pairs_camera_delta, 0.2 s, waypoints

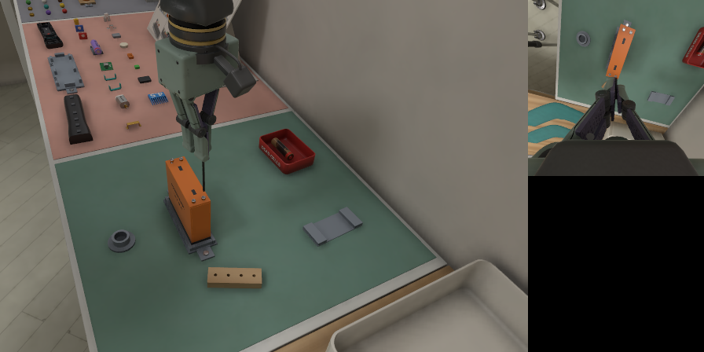R -89 -46 557, -9 74 67, 69 -44 58, 2. Base. Camera 551, 9 -74 -66

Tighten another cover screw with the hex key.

position x=-2 y=+4 z=-4 rotation rx=+4.3 ry=-40.5 rz=-35.7 grip=-2 | base forward=+0 left=+0 turn_left=+0.0
